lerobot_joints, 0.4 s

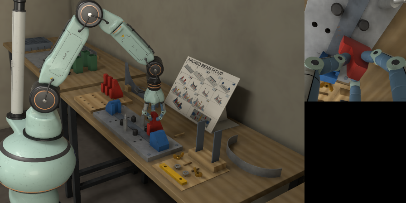R joints 22 17 112 12 42 -29, 418 -147 982, 8 7 -99, 100 -2 7, 20, tips 0 -16 145, 18 10 146, -16 9 146. Torso joints 282. Base. Camera -456 -1352 1706, 53 75 -40, 82 -57 4
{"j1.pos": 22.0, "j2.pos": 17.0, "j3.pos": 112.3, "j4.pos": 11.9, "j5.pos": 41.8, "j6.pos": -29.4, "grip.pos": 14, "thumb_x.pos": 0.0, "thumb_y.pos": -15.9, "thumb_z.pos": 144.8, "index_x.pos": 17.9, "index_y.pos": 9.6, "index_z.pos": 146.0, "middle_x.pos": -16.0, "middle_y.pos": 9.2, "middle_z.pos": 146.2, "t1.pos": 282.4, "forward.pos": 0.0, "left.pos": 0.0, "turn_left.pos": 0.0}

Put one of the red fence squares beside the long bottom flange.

{"j1.pos": 21.8, "j2.pos": 17.5, "j3.pos": 113.1, "j4.pos": 12.0, "j5.pos": 40.0, "j6.pos": -29.6, "grip.pos": 4, "thumb_x.pos": 0.0, "thumb_y.pos": -3.0, "thumb_z.pos": 137.8, "index_x.pos": -7.6, "index_y.pos": -1.6, "index_z.pos": 130.5, "middle_x.pos": 9.8, "middle_y.pos": -0.3, "middle_z.pos": 131.2, "t1.pos": 282.5, "forward.pos": 0.0, "left.pos": 0.0, "turn_left.pos": 0.0}
